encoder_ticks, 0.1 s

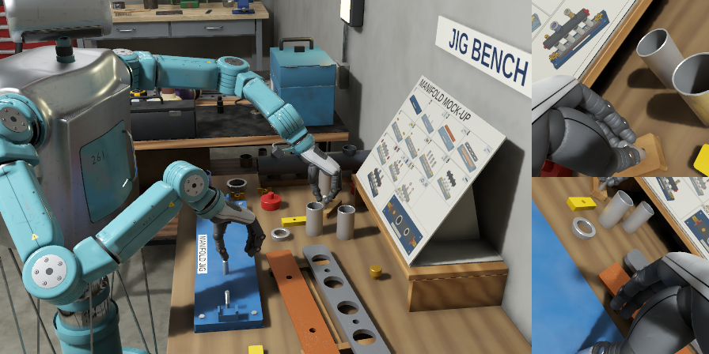R joints 45 31 -40 114 46 -81 12, 486 -112 68, 0 0 -100, 76 65 0, 39, tips 15 20 124, 21 73 125, 4 74 126. L joints 87 40 -94 88 50 -58 62, 616 210 51, 0 0 -100, -100 -1 0, 3, tips 15 -38 124, 21 -57 125, 4 -55 125. Torso joints 306. Base. Camera 809 -1063 713, -24 87 -43, 97 26 -1
2562,2406,1597,3344,2569,1122,2179,39,15,20,124,21,73,125,4,74,126,3043,2500,978,3045,2619,1390,2751,3,15,-38,124,21,-57,125,4,-55,125,306,0,0,2048

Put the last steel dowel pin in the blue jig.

2546,2410,1595,3340,2560,1144,2171,38,14,21,125,21,73,125,4,74,125,3043,2494,978,3034,2623,1393,2745,0,15,-46,122,20,-51,122,4,-52,123,306,0,0,2048
